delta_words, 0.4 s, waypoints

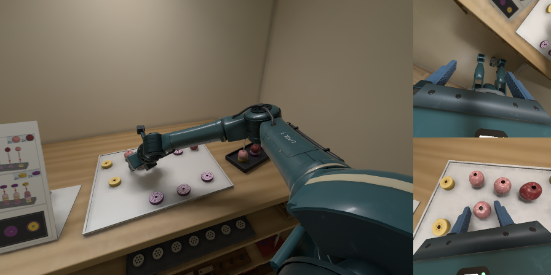R -255 419 510, -52 70 49, 68 -1 73, 53. L -363 123 53, 0 100 0, 75 0 66, 110. Base. Head -41 31. Camera 447, 0 51 86, 100 0 0

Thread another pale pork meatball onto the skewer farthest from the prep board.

R close 7 L right 0 E500500
